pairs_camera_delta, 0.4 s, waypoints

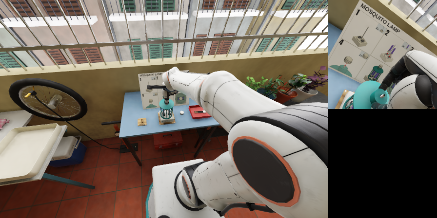R 20 -62 758, 0 66 75, -1 -75 66, 15, tips 22 42 176, 22 92 178, 9 64 89, -15 61 80, -31 59 72. Base. Head -9 49. Camera 1615, 0 -66 -75

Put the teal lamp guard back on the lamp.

position x=+1 y=-11 z=-12 grip=+5 thumb thumb_x=+0 thumb_y=-3 thumb_z=+0 index index_x=+0 index_y=+3 index_z=+0 middle middle_x=+0 middle_y=+0 middle_z=+0 ring ring_x=+0 ring_y=+0 ring_z=+0 little little_x=+1 little_y=-1 little_z=+1 | base forward=+0 left=+0 turn_left=+0.0 | head pan=-0.1 tilt=+0.0
